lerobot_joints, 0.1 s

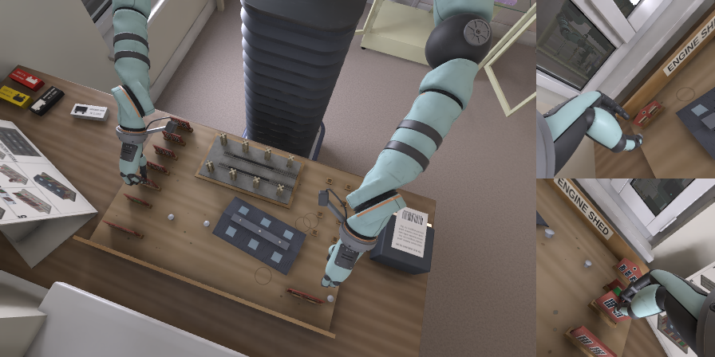R joints 38 29 -44 57 34 -45 52, 591 -236 79, 7 0 -100, 100 0 7, 0, tips 13 33 105, 19 44 106, 4 44 106. L joints 61 29 -66 35 70 -40 37, 662 253 148, 0 0 -100, -100 0 0, 20, tips 13 -17 104, 13 -62 106, 6 -36 62. Torso joints 385. Base. Camera 770 132 758, -39 -9 -92, -33 94 4
{"right_j1.pos": 38.4, "right_j2.pos": 28.8, "right_j3.pos": -44.2, "right_j4.pos": 57.4, "right_j5.pos": 34.2, "right_j6.pos": -45.0, "right_j7.pos": 52.4, "right_grip.pos": 0, "right_thumb_x.pos": 12.9, "right_thumb_y.pos": 33.5, "right_thumb_z.pos": 105.0, "right_index_x.pos": 18.8, "right_index_y.pos": 44.3, "right_index_z.pos": 105.8, "right_middle_x.pos": 3.8, "right_middle_y.pos": 44.5, "right_middle_z.pos": 106.0, "left_j1.pos": 60.9, "left_j2.pos": 28.9, "left_j3.pos": -66.3, "left_j4.pos": 34.8, "left_j5.pos": 70.2, "left_j6.pos": -40.0, "left_j7.pos": 37.0, "left_grip.pos": 25, "left_thumb_x.pos": 12.7, "left_thumb_y.pos": -16.5, "left_thumb_z.pos": 104.3, "left_index_x.pos": 12.6, "left_index_y.pos": -62.1, "left_index_z.pos": 105.7, "left_middle_x.pos": 5.6, "left_middle_y.pos": -36.4, "left_middle_z.pos": 62.4, "t1.pos": 385.0, "forward.pos": 0.0, "left.pos": 0.0, "turn_left.pos": 0.0}

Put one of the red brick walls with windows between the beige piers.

{"right_j1.pos": 37.9, "right_j2.pos": 30.6, "right_j3.pos": -42.8, "right_j4.pos": 63.4, "right_j5.pos": 35.7, "right_j6.pos": -50.4, "right_j7.pos": 54.2, "right_grip.pos": 0, "right_thumb_x.pos": 13.8, "right_thumb_y.pos": 47.0, "right_thumb_z.pos": 99.5, "right_index_x.pos": 17.3, "right_index_y.pos": 35.3, "right_index_z.pos": 102.3, "right_middle_x.pos": 3.3, "right_middle_y.pos": 38.9, "right_middle_z.pos": 103.3, "left_j1.pos": 60.8, "left_j2.pos": 29.1, "left_j3.pos": -66.4, "left_j4.pos": 35.0, "left_j5.pos": 70.1, "left_j6.pos": -40.0, "left_j7.pos": 37.2, "left_grip.pos": 26, "left_thumb_x.pos": 12.7, "left_thumb_y.pos": -16.1, "left_thumb_z.pos": 104.4, "left_index_x.pos": 12.5, "left_index_y.pos": -62.1, "left_index_z.pos": 105.7, "left_middle_x.pos": 5.6, "left_middle_y.pos": -36.6, "left_middle_z.pos": 61.8, "t1.pos": 385.0, "forward.pos": 0.1, "left.pos": 0.0, "turn_left.pos": 0.0}
